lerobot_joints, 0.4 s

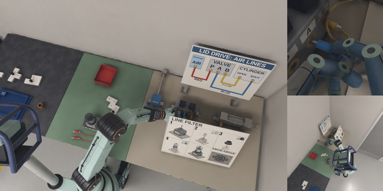R joints 27 27 108 67 -39 80, 467 -428 47, 29 -84 -45, -93 -14 -34, 15, tips 0 29 101, 8 -1 140, -10 4 143. Torso joints 154. Base. Camera 1 -309 1408, 37 11 -92, 28 -96 0
{"j1.pos": 27.2, "j2.pos": 27.2, "j3.pos": 108.4, "j4.pos": 66.9, "j5.pos": -39.1, "j6.pos": 80.2, "grip.pos": 11, "thumb_x.pos": 0.0, "thumb_y.pos": 28.5, "thumb_z.pos": 101.3, "index_x.pos": 7.7, "index_y.pos": -0.9, "index_z.pos": 140.5, "middle_x.pos": -9.9, "middle_y.pos": 3.8, "middle_z.pos": 143.2, "t1.pos": 154.0, "forward.pos": 0.0, "left.pos": 0.0, "turn_left.pos": 0.0}

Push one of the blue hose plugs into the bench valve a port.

{"j1.pos": 26.9, "j2.pos": 27.6, "j3.pos": 107.6, "j4.pos": 67.7, "j5.pos": -39.1, "j6.pos": 79.4, "grip.pos": 10, "thumb_x.pos": 0.0, "thumb_y.pos": 28.4, "thumb_z.pos": 101.4, "index_x.pos": -8.5, "index_y.pos": -1.9, "index_z.pos": 131.1, "middle_x.pos": 7.4, "middle_y.pos": -0.4, "middle_z.pos": 133.5, "t1.pos": 154.0, "forward.pos": 0.1, "left.pos": 0.1, "turn_left.pos": 0.0}
